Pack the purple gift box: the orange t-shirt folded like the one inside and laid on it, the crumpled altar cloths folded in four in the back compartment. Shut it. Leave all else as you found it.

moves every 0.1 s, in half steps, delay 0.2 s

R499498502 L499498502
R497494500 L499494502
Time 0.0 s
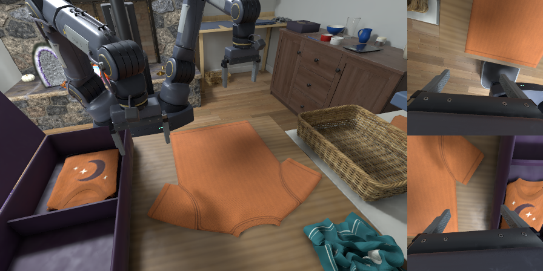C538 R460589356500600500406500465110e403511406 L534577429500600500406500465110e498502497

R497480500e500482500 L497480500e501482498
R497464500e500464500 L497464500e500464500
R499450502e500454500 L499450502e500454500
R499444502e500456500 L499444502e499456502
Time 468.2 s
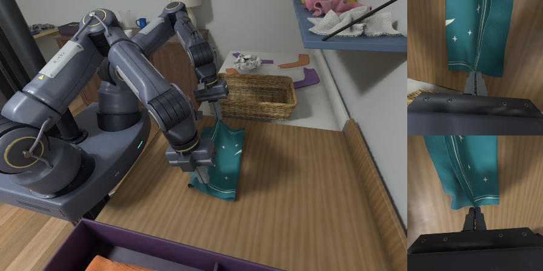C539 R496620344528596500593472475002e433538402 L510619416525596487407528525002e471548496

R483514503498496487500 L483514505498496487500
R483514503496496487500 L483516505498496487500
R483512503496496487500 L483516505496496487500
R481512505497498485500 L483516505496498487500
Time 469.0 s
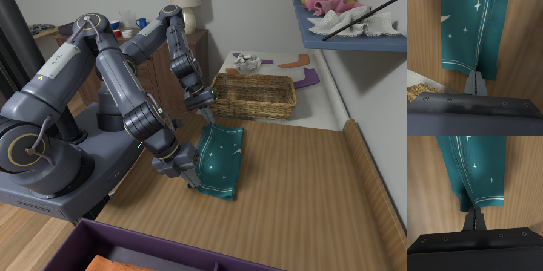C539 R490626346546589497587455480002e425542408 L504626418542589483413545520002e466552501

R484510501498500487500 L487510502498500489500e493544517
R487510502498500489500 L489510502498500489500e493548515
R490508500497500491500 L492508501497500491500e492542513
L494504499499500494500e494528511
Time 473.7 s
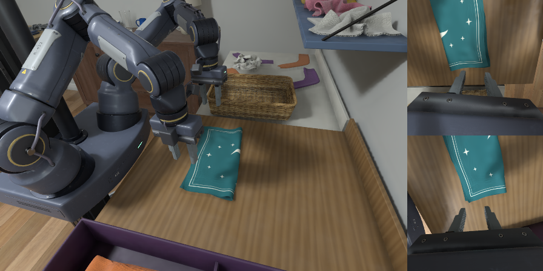C539 R486603349512599504590491458040e424526399 L504603415507600494410509543041e472539491

R520498534523490484500e501480484
R523494541526488478500
R527490543527490474500
R530482548528490470500
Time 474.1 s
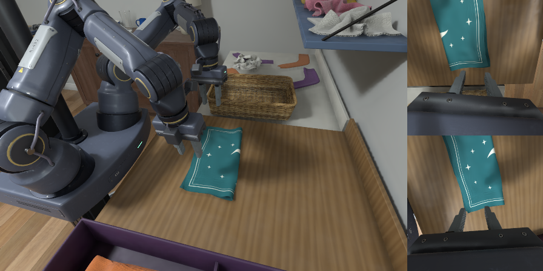C539 R490603356521596519592488462040e423522395 L504603415507600494410509543041e472539491

R532474548530492469500
R533466544531494465500e493460460
R535458543531496461500e492456454
R534450535529502461500e488456451
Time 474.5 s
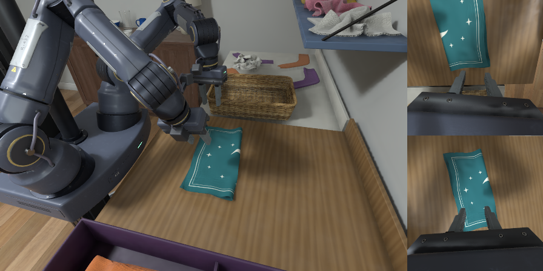C539 R497599366538584539590476465040e422514388 L504603415507600494410509543041e472539491

R534444528528506458500e487458447
R529440517526510458500e484458444
R528438505523516459500e482460440
R524438492523522463500e481460436
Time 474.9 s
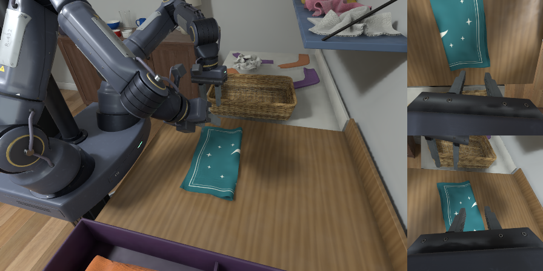C539 R504589373560560553580458457040e419505378 L504603415507600494410509543041e472539491

R517440483520526467500e479462433
R509446471517530473500e476464431
R500456464514532480500e474468428
R492470456511534486500e473474426
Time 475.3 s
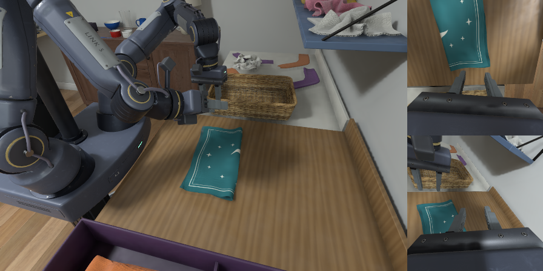C539 R509577371581534548559448438040e414497364 L504603415507600494410509543041e472539491

R484482452507534493500e472478428
R480500454507534505500e470482428
R482524462510534522500e478488439
R495552483515530539500e496496467
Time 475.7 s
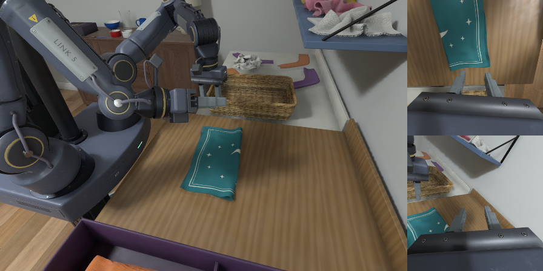C539 R507572362592525529538449423040e408492348 L504603415507600494410509543041e472539491

R507566505520524550500e514502499
R513570521521522554500e527506521
R508564524519522554500e530508528
R500560522517522552500e532510528
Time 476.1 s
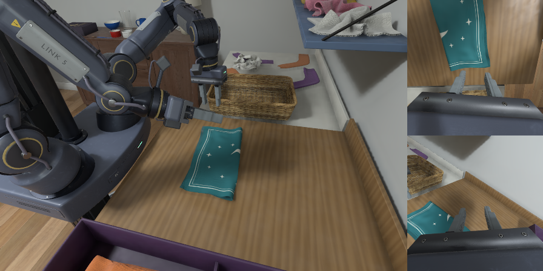C539 R507583360586549515533470411040e410493346 L504603415507600494410509543041e472539491

R494556523516524549500e534512526
R488552524514526547500e534514524
R479544527512526545500e531514522
R475538526508526544500e529514519
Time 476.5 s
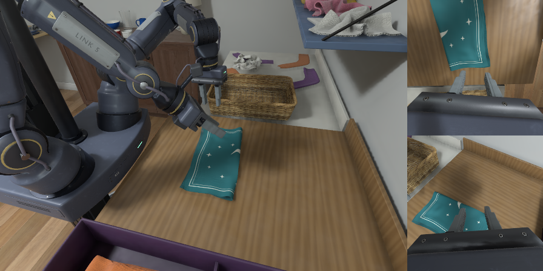C539 R508595366565575510524492403040e417495352 L504603415507600494410509543041e472539491

R471532525506526544500
R469528525505524540500
R468522523504522535500e528512515
R468516521502520533500e527512509
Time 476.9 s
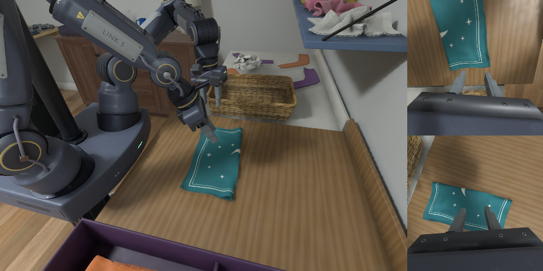C539 R503603371540591505505503400040e422498357 L504603415507600494410509543041e472539491

R468512519503520531500e525512508
R469510517501518529500e521512510
R471506515500514524500e521512510
R475502514498512520500e517510507
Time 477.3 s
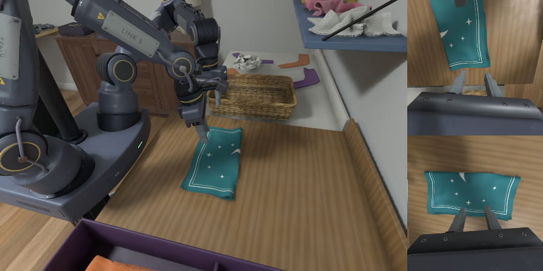C539 R497607376518598502489504401040e427500359 L504603415507600494410509543041e472539491

R480502511499510518500
R482502507500510514500
R487500506500508510500
R489498504499504506500
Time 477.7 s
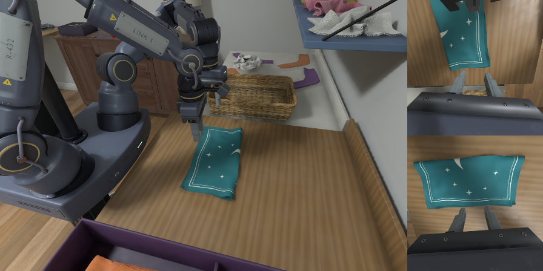C539 R492608379504600500481501402040e430502360 L504603415507600494410509543041e472539491

hold
hold
hold
L509500495500508500500
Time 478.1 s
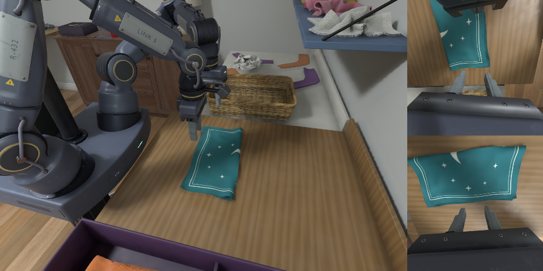C539 R491608380500600500478500403040e430503361 L504603415507600494410509543041e472539491

R498498500500500500503 L520502491502516500500
R498500500 L528502489502520500500
R498500500500500500505 L529502487502522500500
L531502485502524500500e532524481
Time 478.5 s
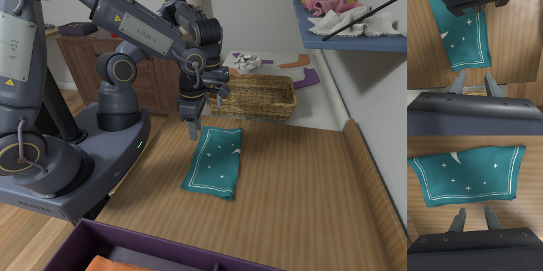C539 R491608380500600500478500403040e430503361 L507603414507600495414508550041e475541489

R498500502500500500503 L534504482504526501503
L536506482504528501500
R498502502500500500503 L536506480504532501500
L532508477504532501500
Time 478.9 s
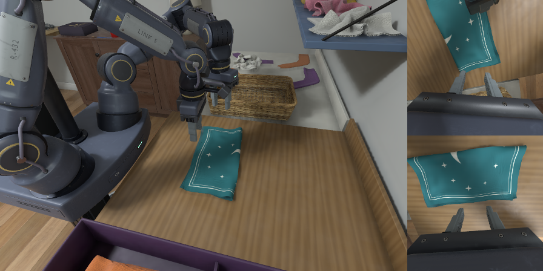C539 R491608380500600500478500403048e431503361 L514604411505600496424506564041e482545485

R498502502500500500503 L531508475502532500500
R498502502 L529510475502534500500e532526469
R498504502502500500503 L527510472504536501503e532528467
R498504500 L521512471504536501500
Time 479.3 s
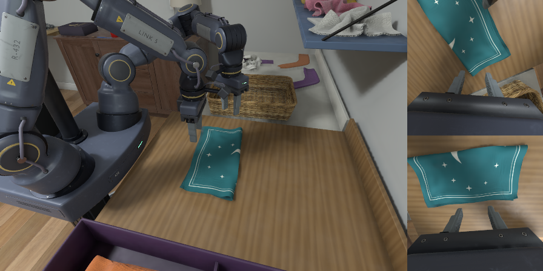C539 R491609381500600500478499403054e431503362 L522606406503600497441504581044e488550478

R498504500 L515512470504538501500
R498504502 L507514471504538501500
R497504504 L501514472502536500500
R497506504 L496516465502532500500
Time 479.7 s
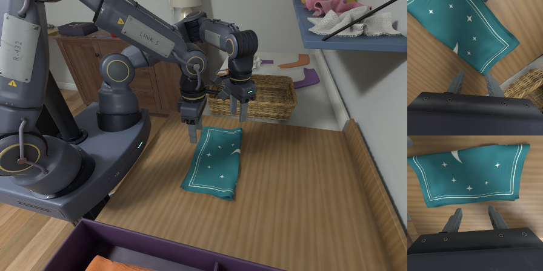C539 R491610381499600500478500403057e431504362 L526609400501600499465501594047e494553471

R500506502500498498503 L493518460500528500500e522524467
R500508502 L492520454500528500500
R498508502500500500500 L490520452500526500500
R498510502 L489522447500526500500
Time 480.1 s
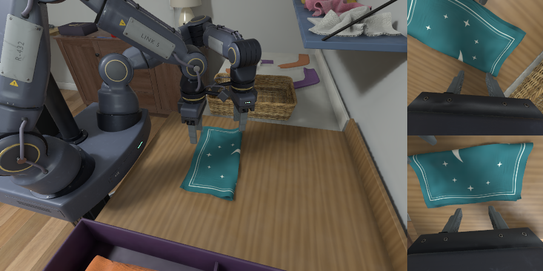C539 R491611382500600500478500402059e432504362 L526613393500600500487500599047e498557465

R500510502 L491524450500526500500
R500508502 L491524458500526500500
R500508502 L493524462498526498500e513526470
R498508502 L493524472498522498500e510524479
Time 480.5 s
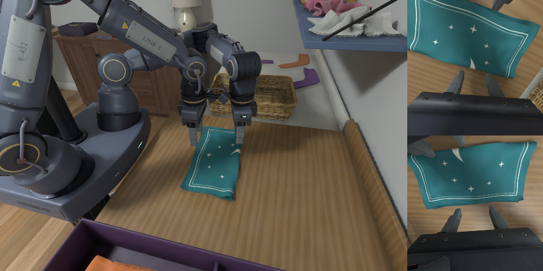C539 R491614382500600500478500402060e433505364 L524618383500600500507500600047e501560457

R498508502 L493524481500518500500
R498506502 L496522487500510500500
R500506500 L495522491500504500500
R500506502 L495520493
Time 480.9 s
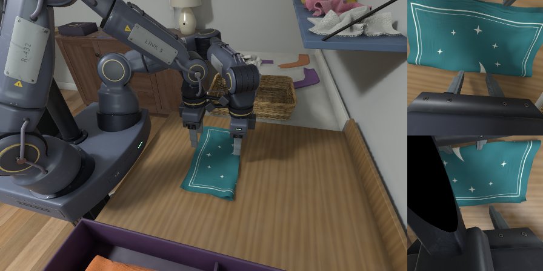C539 R491616383500600500478500402060e434506364 L523624378500600500521500598047e503564453

R498506502 L495520495
R498504502 L497520495
R498504500 L496520497
L496516497
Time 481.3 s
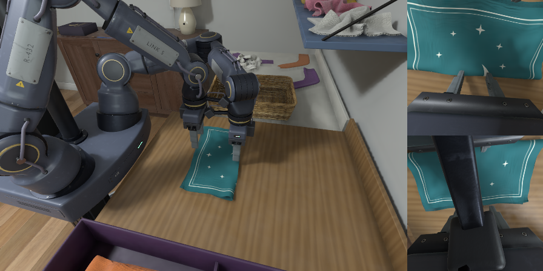C539 R491617383500600500478500402060e435507365 L522628377500600500522500597047e503566452

R498502500 L496514497
Le502514498
L498502500
hold
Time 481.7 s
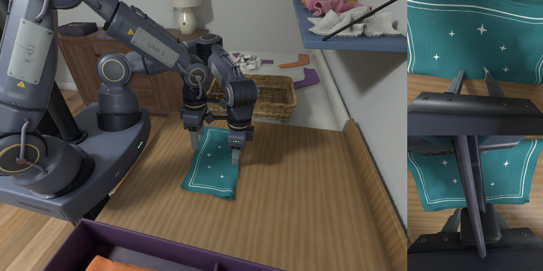C539 R492618384500600500478500402060e436507365 L522632376500600500522500597047e504568452

hold
hold
hold
L498502500
L498504500
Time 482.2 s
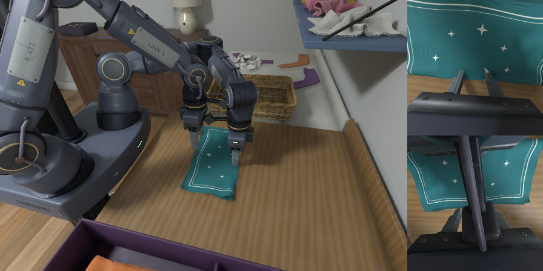C539 R492618384500600500478500402060e436507365 L522632376500600500522500598047e504569452

L498506500
L498506500500500500494
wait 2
L498504500
hold
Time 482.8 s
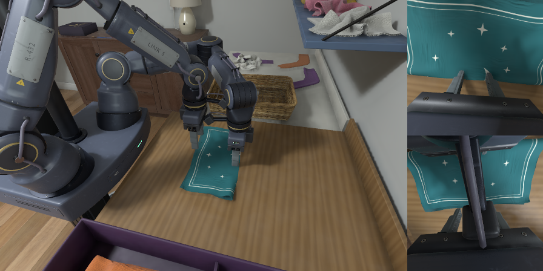C539 R492618384500600500478500402060e436507365 L522632376500600500522500598047e504569452

hold
L498504500500500500493
hold
hold
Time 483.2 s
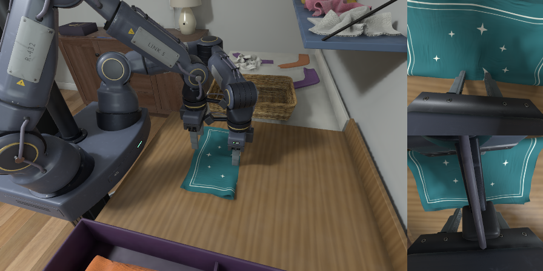C539 R492618384500600500478500402060e436507365 L522632376500600500522500598035e504569452

hold
L498506500500500500493
hold
L498504498
hold
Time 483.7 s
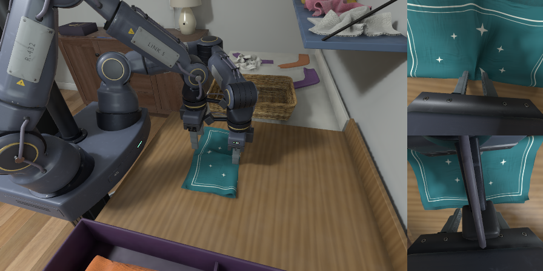C539 R492618384500600500478500402060e436507365 L522632376500600500522500598028e504569452

L498504500500500500492
hold
hold
hold
L498504500500500500493
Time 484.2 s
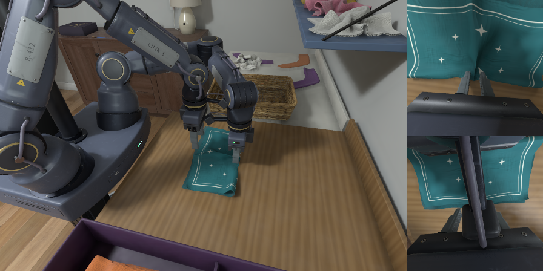C539 R492618384500600500478500402060e436507365 L522632376500600500522500598020e504569452

hold
hold
hold
L498506500500500500495
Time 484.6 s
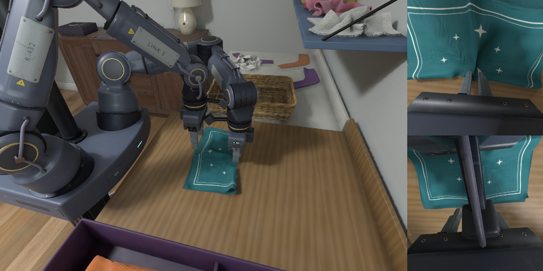C539 R492618384500600500478500402060e436507365 L522632376500600500522500598014e504569452

hold
hold
L496504499
L496504499500500500495
L498504500500500500495
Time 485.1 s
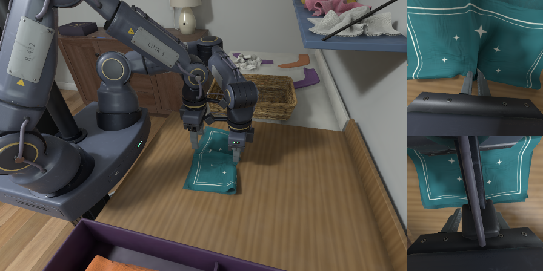C539 R492618384500600500478500402060e436507365 L522632376500600500522500598010e504569452

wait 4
L498506498
hold
hold
L496504499
hold
hold
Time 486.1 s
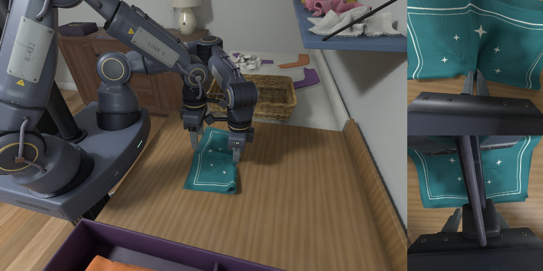C539 R492618384500600500478500402060e436507365 L522632376500600500522500598007e504569452

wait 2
L498494500
L496490499
L496484499
L496480499
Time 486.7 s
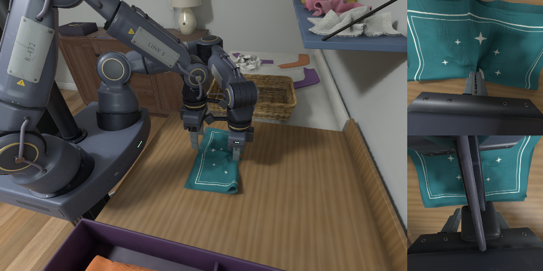C539 R492618384500600500478500402060e436507365 L522632376500600500522500598002e504568452

L496476499
L496474499
L496476499
L496482499
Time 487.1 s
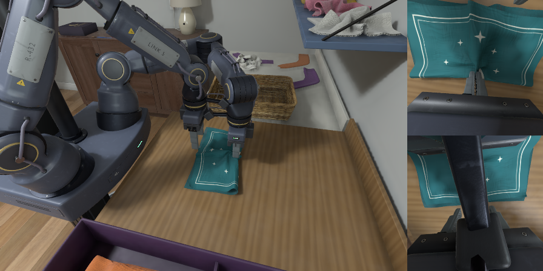C539 R492618384500600500478500402060e436507365 L522627377500600500522500598002e503565452

hold
hold
L498498500
hold
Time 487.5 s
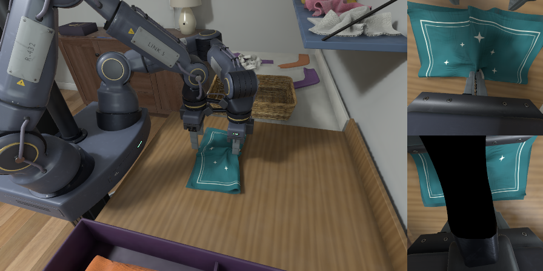C539 R492618384500600500478500402060e436507365 L522625377500600500522500598002e503564452

R498500500
R500508498
R500516498
R502524498
R502528498
R504532499
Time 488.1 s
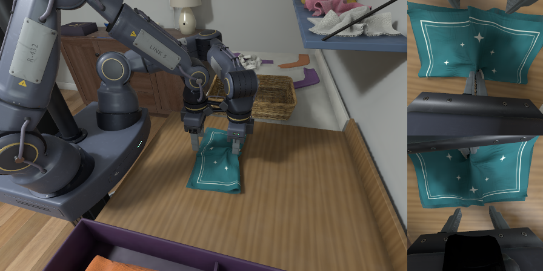C539 R492621384500600500478500402060e438508366 L522625377500600500522500598002e503564452

R504532499
R502530498498500500500
R502528498
R502526498
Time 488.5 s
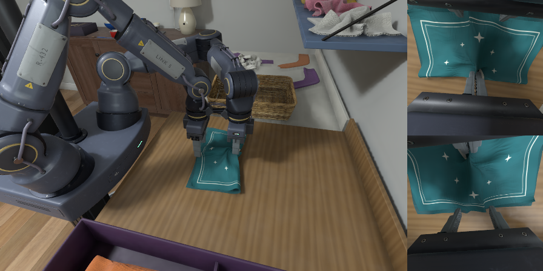C539 R493628383500600500478500402060e442512368 L522625377500600500522500598002e503564453

R502520498
R502512498
hold
hold
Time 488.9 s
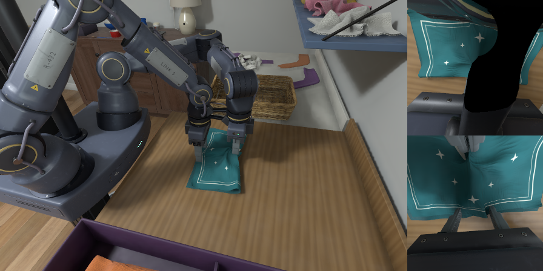C539 R494632383500600499478499402060e444515369 L522625377500600500522500598002e503564453

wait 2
R496502497
R496504497
R498506498500500500497
R498508498500500500493
hold
R498506498500500500493
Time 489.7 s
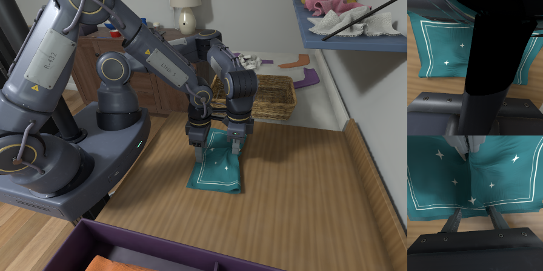C539 R494632383500600500478500402060e445515369 L521625377500600500522500598002e503564452

hold
R496506499500500500493
hold
R496504497
